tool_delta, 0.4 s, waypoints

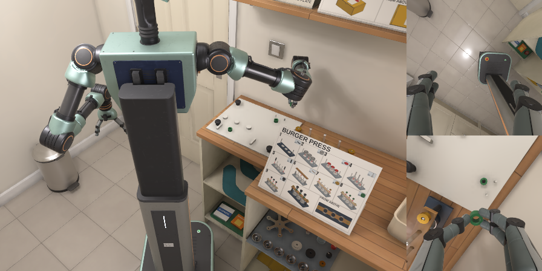R 429 1041 1408, 1 100 3, 6 -3 100, 13, tips 0 -14 145, 12 16 146, -12 16 146. L -477 1077 1257, 0 100 0, 100 0 -3, 126, tips 0 75 145, 12 -74 147, -12 -74 147. Base. Camera 1203, -2 66 75, 100 3 0

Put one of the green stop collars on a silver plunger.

R500499499500499500487t500508497i500494498m500493498 L499500500500500500500 B454456381
